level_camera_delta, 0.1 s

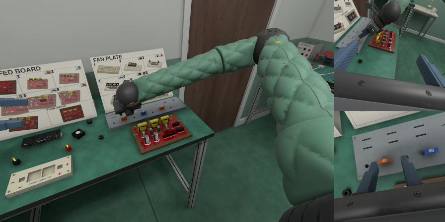R -192 464 622, -27 79 56, 90 0 44, 43. L -399 266 354, 84 27 48, 51 -5 -86, 110. Base. Camera 545, 0 59 80, 100 0 0

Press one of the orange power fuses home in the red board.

R479517510501500501500 L499499500500500500500 B500500500
